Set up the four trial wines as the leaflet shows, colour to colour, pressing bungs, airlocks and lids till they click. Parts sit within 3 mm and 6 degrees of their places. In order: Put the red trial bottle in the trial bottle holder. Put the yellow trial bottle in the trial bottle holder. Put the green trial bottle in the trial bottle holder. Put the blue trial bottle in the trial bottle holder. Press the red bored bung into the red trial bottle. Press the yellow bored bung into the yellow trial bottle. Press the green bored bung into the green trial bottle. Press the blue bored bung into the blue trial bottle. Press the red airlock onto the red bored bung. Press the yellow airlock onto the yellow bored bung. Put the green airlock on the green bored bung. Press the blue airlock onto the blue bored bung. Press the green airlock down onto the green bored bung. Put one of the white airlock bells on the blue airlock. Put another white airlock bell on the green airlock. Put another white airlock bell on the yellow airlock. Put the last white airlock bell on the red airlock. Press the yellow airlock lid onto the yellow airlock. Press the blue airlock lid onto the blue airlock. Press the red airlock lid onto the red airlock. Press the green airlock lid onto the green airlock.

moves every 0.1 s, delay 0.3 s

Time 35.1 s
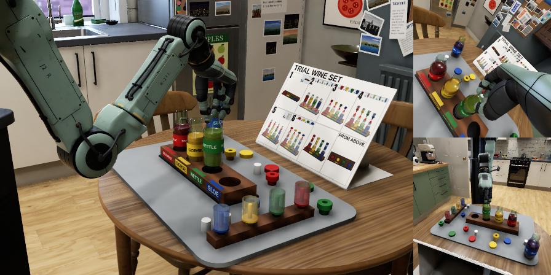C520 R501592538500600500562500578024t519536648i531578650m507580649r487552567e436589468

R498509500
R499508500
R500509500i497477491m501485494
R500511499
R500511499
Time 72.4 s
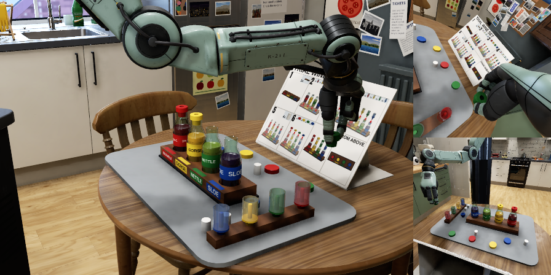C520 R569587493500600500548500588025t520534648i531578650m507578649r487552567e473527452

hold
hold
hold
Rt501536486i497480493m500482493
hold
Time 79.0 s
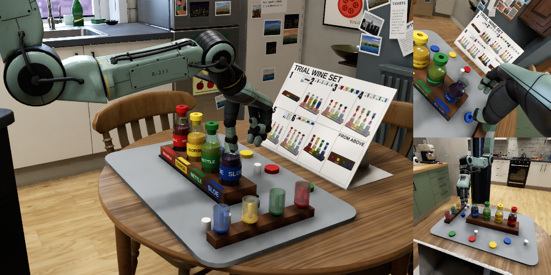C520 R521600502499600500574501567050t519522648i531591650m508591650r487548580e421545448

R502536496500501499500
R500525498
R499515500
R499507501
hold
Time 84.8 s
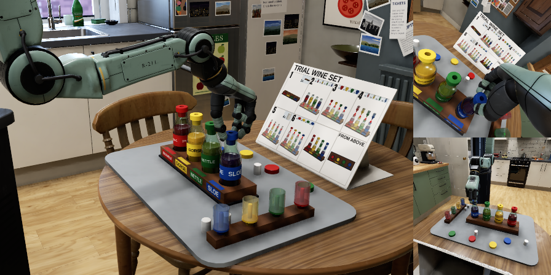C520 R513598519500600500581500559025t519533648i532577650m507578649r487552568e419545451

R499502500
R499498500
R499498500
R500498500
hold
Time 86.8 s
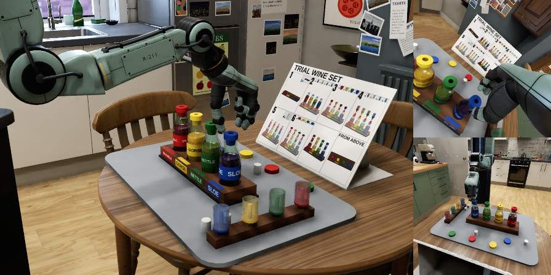C520 R516590517500600500583500556049t519522648i531590650m508590650r487550573e421545451

R543521470499516499500
R542523471500515499500
R541523472500515499500
R537522474499514499500
R531520478499512499500
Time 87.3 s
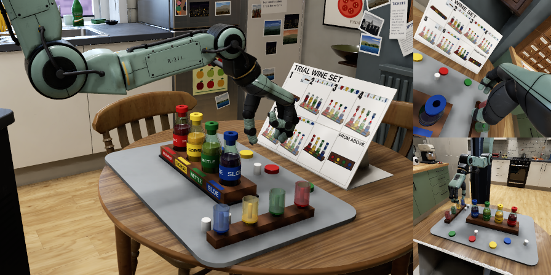C520 R536596503499600500594501533051t520521648i531591650m508591650r487548579e431543453

R518517487499507499500
R506514496
R500508500
R499502500500500499500
hold
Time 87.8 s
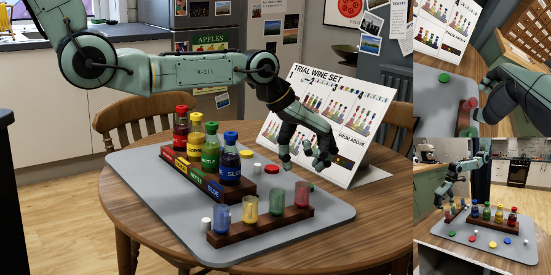C520 R554608490499600500599501511051t520521648i531591650m508591650r487548579e444539455

R500501500
R500502501t500501500i500498500m500498500
R500508501i500499500m500499500
R500516501t500508499i500496499m500496499r500500499
R500522501t500500501i500499500m500499500r500500501
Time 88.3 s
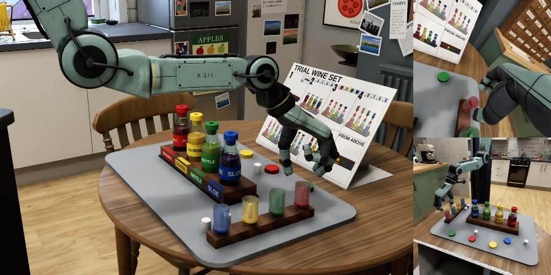C520 R554609490500600500599500511051t520521648i531591650m508591650r487548579e444539455

R500524501t500501500i500499500
R500521500t501509499i500495499m500495499r500501498
R500516500t500501500i500499500m500499500r500501500
R499509500t500504500i500498500m500498500r500500499
R499504500t499495501i500503501m500502501r500499502
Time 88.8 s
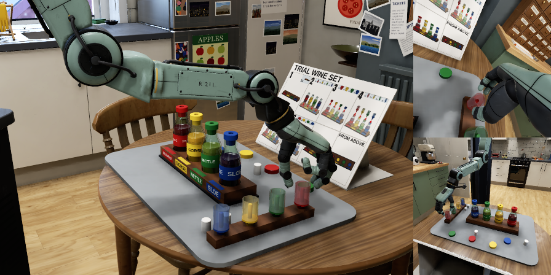C520 R554619491499600500599501511046t519524649i531588650m508589649r487548580e446538456

hold
Rr500500501
hold
hold
R500500500t500504500i500496500m500497500
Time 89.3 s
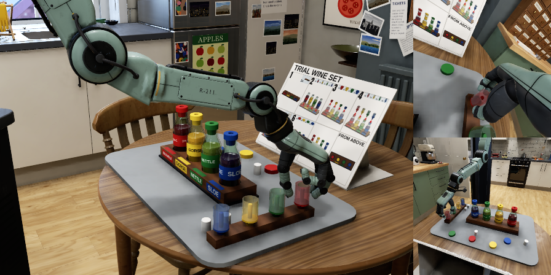C520 R554623491500600500599500511043t519526649i531588650m508587650r487548580e447537457

Rt500506500i500495500m500495500
Ri500495500
Rt500505500i500495500m500495500
Rt500504500i500495500m500495500
Rt500501500i500494500m500498500
Rt500506498i500497499m500497499r500500499
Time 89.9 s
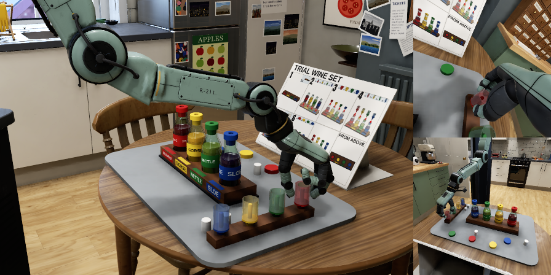C520 R554624491500600500599500511033t519530649i531583650m508583650r487548580e447537457

Rt502522493i499491497m499491496r500500497
Rt504536488i498485495m499484494r500500496
Rt503528491i498487496m499487495
R500497500r500500496
R500491500m500486495
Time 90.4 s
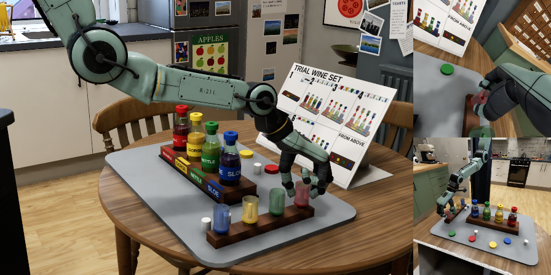C520 R554624491500600500599500511028t519533648i531579650m508580650r487548578e447537457

R498482503i498486496r500500497
R494473509r500501497
R488471520t503528491r500501497
R481474533t503532489i497484495m499484494r500501497
R475479542t504535486i497482494m499482492r500501497
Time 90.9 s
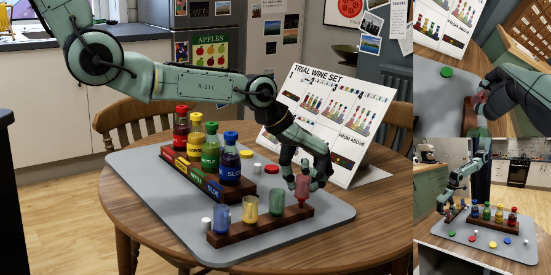C520 R553618492500600500599500511027t520534648i531579650m508580650r487549573e446538456

R473482546t504537485i497481494m499481492
R474483546500500500500r500501498
R474483545r500502499
R473483545
R473483546
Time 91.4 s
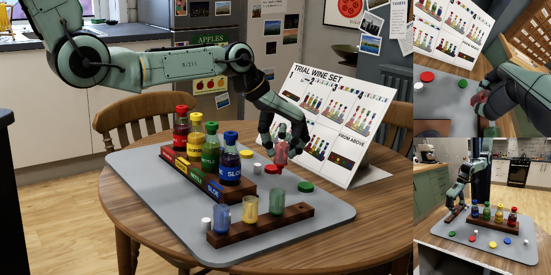C520 R540604514501600500599499511026t520535648i531579650m508580650r487550568e437540461

R474483545
R474483545
R472483545
R470483543
R468483541
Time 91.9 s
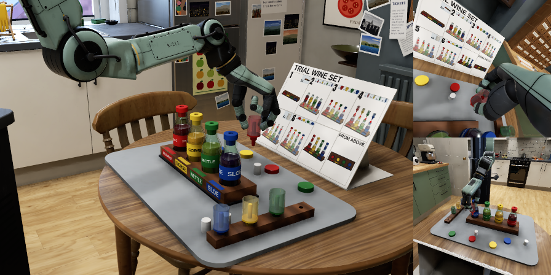C520 R527596537501600500599499511026t520535648i531579650m508580650r487552568e435539468

R466482539
R463482536
R459483532
R456484528
R454484525
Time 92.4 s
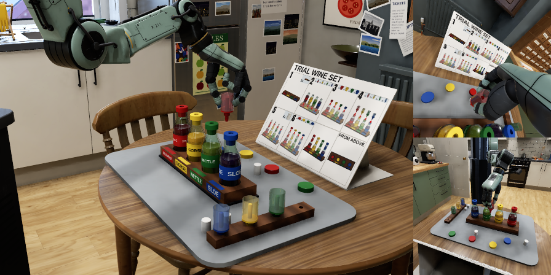C520 R509586559501600500599499511026t520535648i531579650m508580650r487552568e432537479

R455486522
R460489519
R471495514
R485505507
R495509502
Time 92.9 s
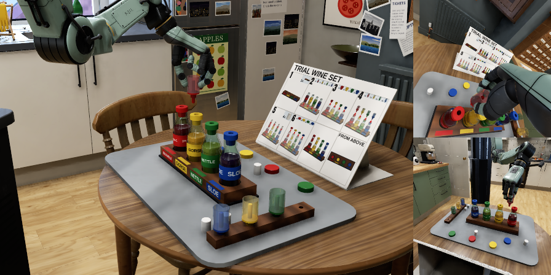C520 R485578574501600500599499511026t520535648i531579650m508580650r487552568e425535486

R500505500
hold
hold
hold
R500504500
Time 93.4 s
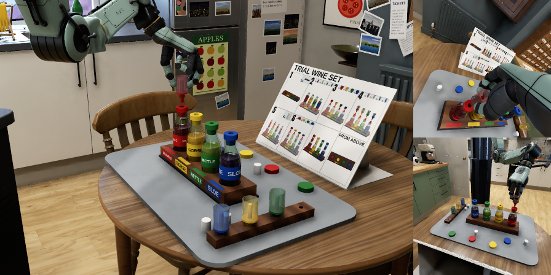C520 R479579576500600500599500511026t520535648i531579650m508580650r487552568e422535488

R500508500
R500509500
R499509500
R499511500
R500512500
R500511500
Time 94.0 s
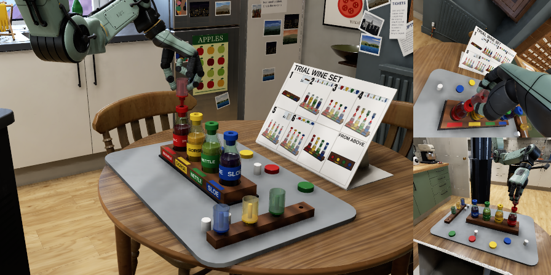C520 R479582577500600500599500511026t520535648i531579650m508580650r487552568e422535488

R500510500
R500507499
hold
hold
hold
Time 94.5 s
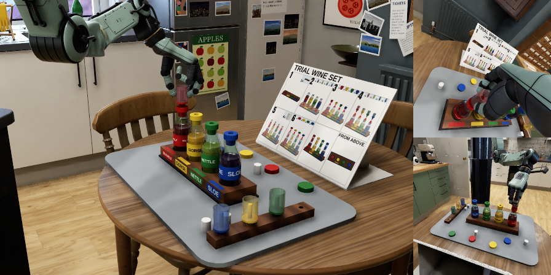C520 R479587577501600500599499511026t519535648i531579650m508580649r487552568e422535487

R500502500i497480493
R500498499
R500497500
hold
hold
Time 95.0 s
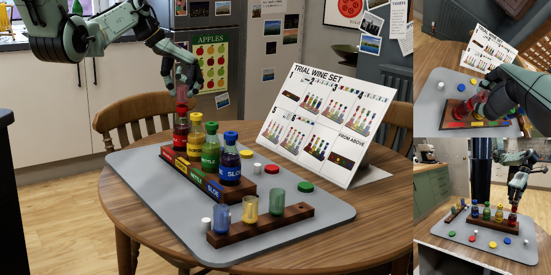C520 R478587577500600500599500511026t519535648i531579650m508580649r487552568e422535487

hold
R500499500t502519494i498490497m500490496
R500500500t501500500i500499500m500499500
Rt500499500i500501500m500501500
R500499499
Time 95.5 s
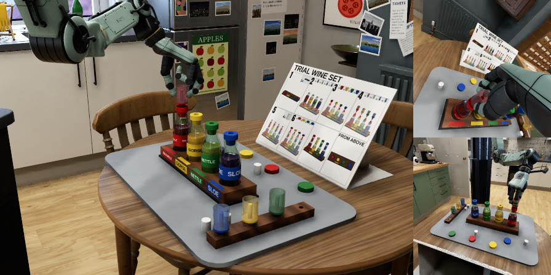C520 R478587577500600500599500511026t519535648i532579650m508580649r487552568e422535487

R500494499t500501500i500501500m500501500
R500488500i500501500m500501500
R500485500t500496500i500505500m500505500r500500501
R500484499t500491500i499509500m500509500r500498505
R502475495500501500500t500487499i499509500m500509500r500497508
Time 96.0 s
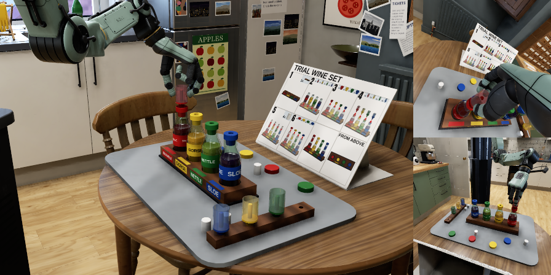C520 R478586576500600500599500511031t520531649i532581650m508582650r487552568e422535487

R505467488t500492500m500505500r500497508
R511472473500503500500t500498500m500501500r500499506
R517484459499504500500m500499500r500499504
R520498451499504501500
R520508449499505501500
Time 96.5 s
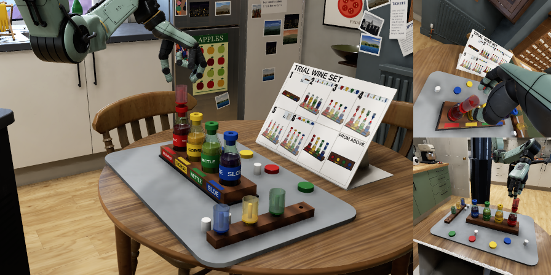C520 R480571573500600501599499510052t519520648i531591650m508592650r487549576e423536485

R520515450499505500500r500500501
R520518451500505500500
R519519451500505500500
R519518451499505499500
R520518451499505499500
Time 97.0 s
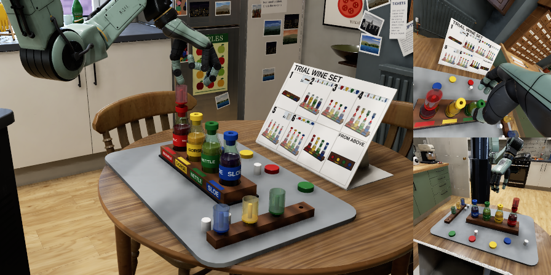C520 R490572549500600500600500502051t519521649i531591650m508591650r487548579e422541471

R520518451499505500500
R519518451500505500500
R519518452500505499500
R519518451499505499500
R520518451499505499500
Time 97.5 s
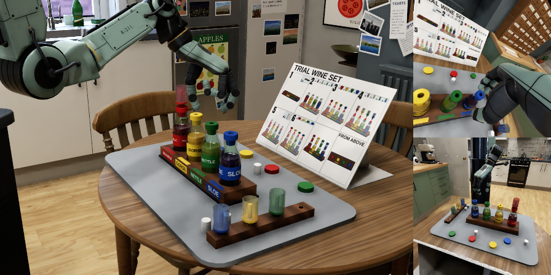C520 R502583519499600500600501492050t519521649i531591650m508591650r487548580e416546453

R520519451499505499500
R519519452499505499500
R519520453500504499500
R519522454500504499500
R515526461499504499500
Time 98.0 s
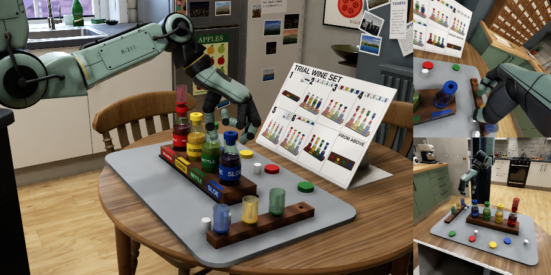C520 R513593492499600500599501483050t519521649i531591650m508591650r487548580e411546445

R512527471499503499500
R507523484499502499500
R502516495
R500508501
hold
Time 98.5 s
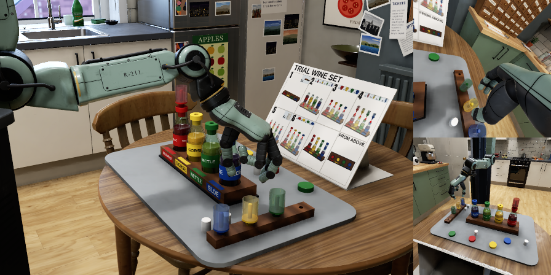C520 R521607472499600501597501477050t519521649i531591650m508591650r487548580e410546444

hold
hold
R500508500t500503500i500497500m500497500
R500517500t500507499m500497499r500500499
R501522501t500501500i500499500m500499500r499500500
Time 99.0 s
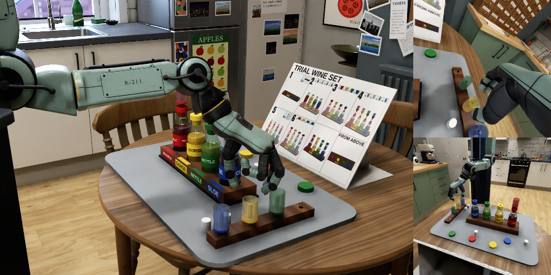C520 R521609472500600500597500476050t519521649i531591650m508591650r487548580e410546444

R500524501t500502500i500498500m500498500r499500500
R500521500t501509499i499494499m500495499r500500498
R500515500t500501500i500499500m500499500r501500500
R500509500t500498500
R500505500
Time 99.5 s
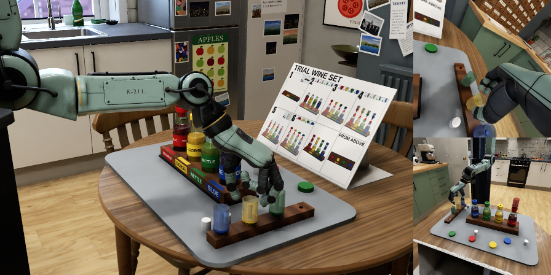C520 R521619472500600500597500476045t519525648i531589650m508588650r486548580e411546445

hold
hold
hold
Rt500503500i500496500m500497500
Rt500504500i500495500m500495500
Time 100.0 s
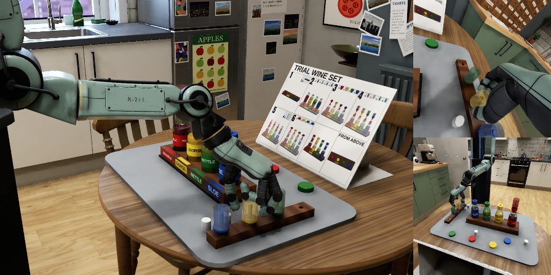C520 R521623472500600500597500476043t520525648i531587650m508587650r487548579e412546445

Ri500495500
Rt500503500i500495500m500495500
Rt500503500i500495500m500495500
Ri500495500
Rt500498500i500498500m500500501
Rt501513497i499494498m500495498r500500499
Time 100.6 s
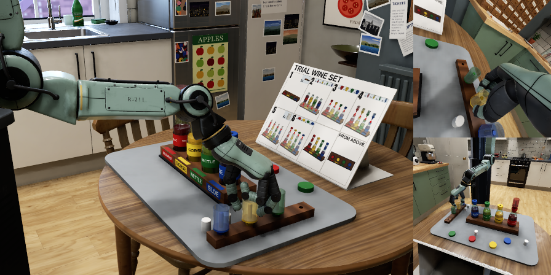C520 R521623472500600500597500476032t520529648i531580650m508581650r487548579e412546445

Rt502529492i498487496m499488495r500500497
Rt503534489i498485495m499485493r500500496
R500497500t502526492i498487496m499488495
R500492500t503527492i498485496m500486495r500500497
R499482501r500500497
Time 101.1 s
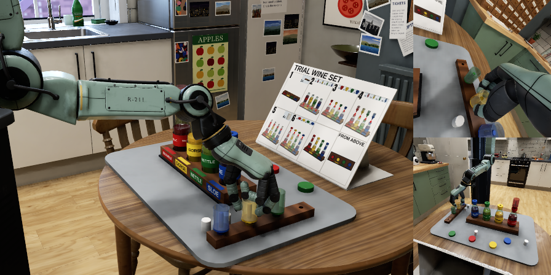C520 R521623472500600500597500476027t519532648i531578650m508579649r487548578e412546445

R498471503500499500500t503528491m500485495r500500497
R493466510500497500500t503531490i497484495m499484494r500500497
R485466522500493501500t504535487i497482494m499483493r500501497
R479469533500489501500t505538486i496480493m499481492r500501497
R475474538500488500500r500501497
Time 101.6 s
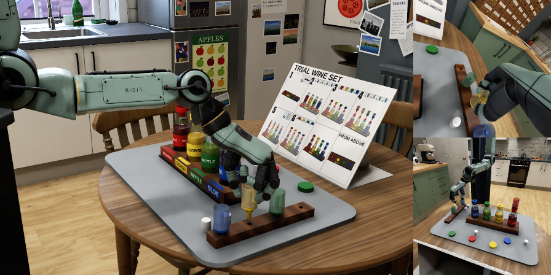C520 R521614473501600500597499478027t519532648i532578650m508578650r487548573e411546444

R473479540500487501500r499501498
R473482542500487501500t504537485m500482492r499501498
R473483542501487501500
R472483543501486501500r500502499
R473483543501486501500
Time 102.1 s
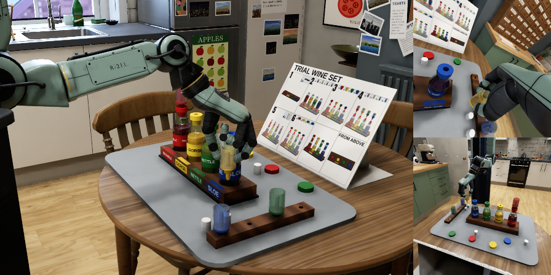C520 R507598494501600499600499500026t520533648i530578650m507578650r486550568e405546441

R474483544501486501500
R477483545500486501500
R480483546500487501500
R485483548501487501500
R490483550501486501500
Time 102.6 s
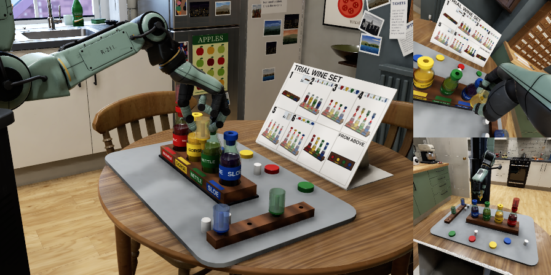C520 R492589517501600499597499526026t520533648i530578650m507578650r486552567e407546443

R495483551501486501500
R501484551501486501500
R505486548500487501500
R507489542500489500500
R505496530501492500500
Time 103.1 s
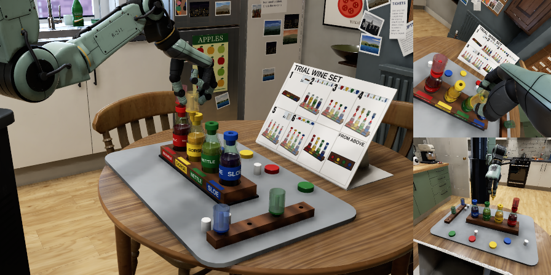C520 R488580541500600500588500547026t520533648i530578650m507578650r486552567e415546453

R502505514
R500507503501499500500t503537485
R500504499
hold
hold
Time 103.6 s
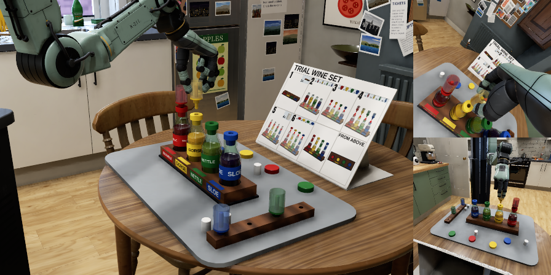C520 R490579557500600499581501559026t520533648i530578650m507578650r486552567e423542466

R500500501
hold
hold
hold
R500499501
Rt502537486
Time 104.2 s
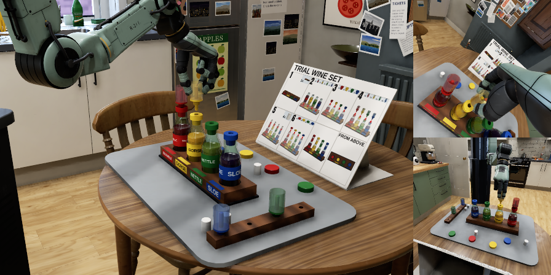C520 R490579557500600500581500559026t519533648i530578650m507578650r486552567e423543466

hold
hold
R499505500
R499510500
R500511500
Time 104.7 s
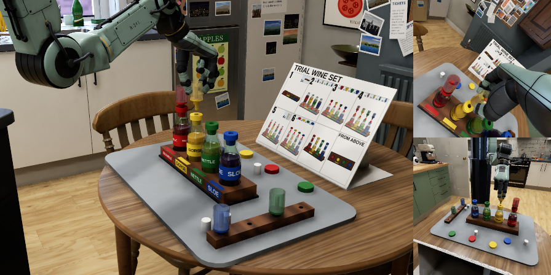C520 R490579558500600500581500559026t519533648i530578650m507578650r486552567e423543466

R500509500
R500510500
R500512499
R500512499
R500510500
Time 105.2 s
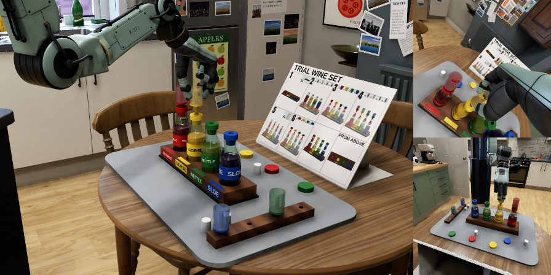C520 R490584558500600500581500559026t518533648i530578650m507578650r486552567e422543465

R499508500
hold
hold
R500503500
R500499499
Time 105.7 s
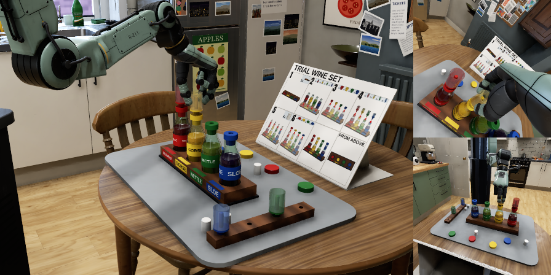C520 R490587558500600500581499559026t518533648i530578650m507578650r486552567e422543465

R500498500
hold
hold
hold
R500500500t502519495i499489497m501491497
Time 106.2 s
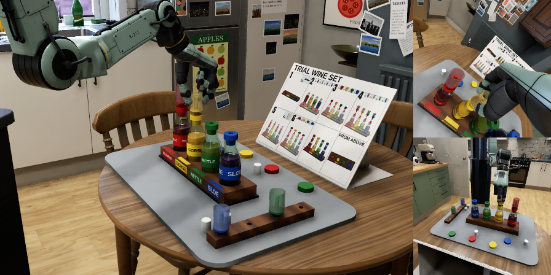C520 R490586558500600500581500559026t518533648i530578650m507578650r486552567e422543465

R500501500t500499500i500499500m500499500
Ri500501500m500501500
R500500500
R500495500t500501500i500501500m500501500
R500489500t500500499i500501500m500501500
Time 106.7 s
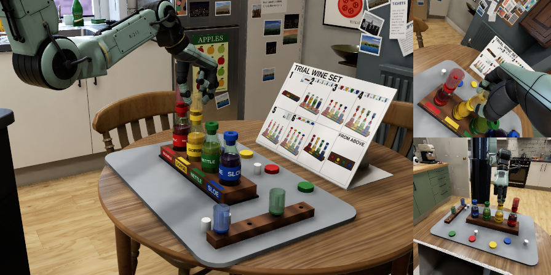C520 R490586558500600500581500559029t518531649i531578650m507579650r486552567e422543465

R500485500t500496500i499505500m500504500r500500501
R500484498t501493499i499509499m500509499r500498505
R505483491t501490500i500510499m501511499r500499506
R512483482t501494501i501507500m501507500r500499506
R520492469r500499506
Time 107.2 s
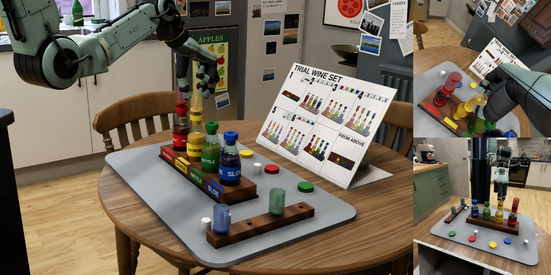C520 R490581557500600500581500559038t518527648i530584650m507584650r486551569e422543465

R525504459r500499505
R527513456t500501500r500498505
R527517457i500499500
R526519458
R526519458
